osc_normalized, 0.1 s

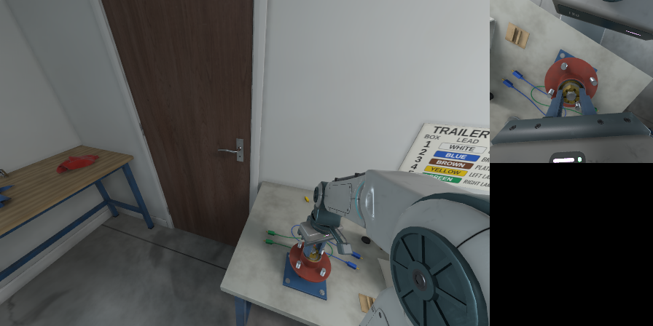R 352 -29 148, 0 1 -100, -33 94 0, 29. Base. Camera 13 158 668, 85 7 -53, 8 -100 0

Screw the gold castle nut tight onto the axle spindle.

[0.000, 0.006, 0.000, -0.009, -0.002, -0.009, 1.00, 0.000, 0.000, 0.000]
